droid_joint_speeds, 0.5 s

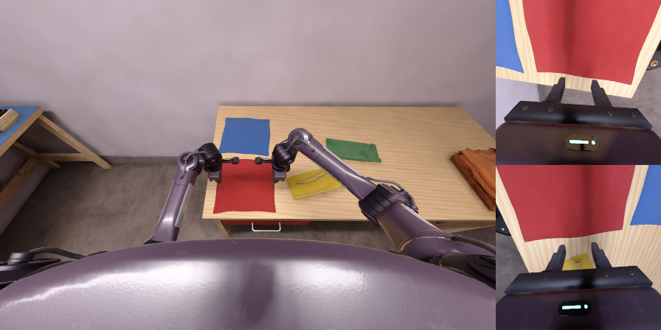R joints 38 27 -52 81 -79 -50 30, 491 -124 911, 14 0 -99, 99 1 14, 50. L joints 8 2 -8 88 -49 -87 -33, 491 136 910, 14 0 -99, -99 0 -14, 50. Torso joints 897. Base. Head 0 58. Camera 125 4 1593, 53 0 -85, 0 -100 0

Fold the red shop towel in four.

[0.01, -0.02, -0.01, -0.02, -0.01, -0.02, 0.03, 0.55, 0.00, 0.00, 0.01, 0.00, -0.01, 0.00, -0.01, 0.54, 0.000, -0.003, 0.023, 0.000, 0.00, 0.00]
